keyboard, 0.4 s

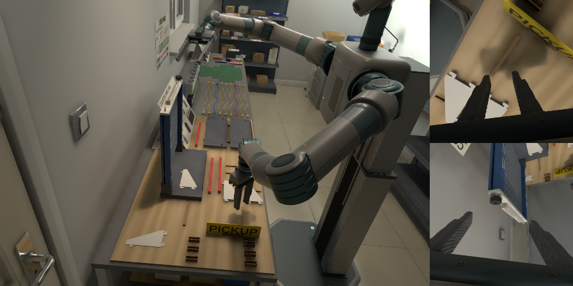R -91 364 1285, -38 56 -74, 86 -10 -51, 109. L 163 790 833, 0 100 0, -77 0 -64, 41. Base. Camera 861, 4 53 85, 100 -7 0

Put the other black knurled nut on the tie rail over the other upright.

R> a10 f8 s12 i14 q6 l4 x19 L> a4 r6 w93 e15 z3
